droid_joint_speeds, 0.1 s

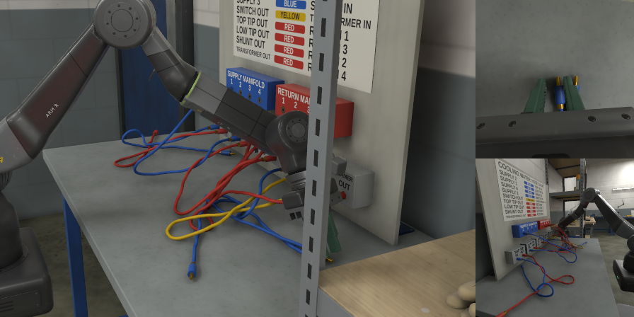R joints 24 53 68 -29 44 66, 625 -403 25, 13 -43 -89, -95 -30 0, 25. Torso joints 366. Base. Camera 60 -1128 498, 44 84 -31, 89 -46 1

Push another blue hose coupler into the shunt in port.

[0.00, 0.03, 0.02, -0.03, -0.04, 0.04, 0.77, 0.000, 0.000, 0.000, 0.00]
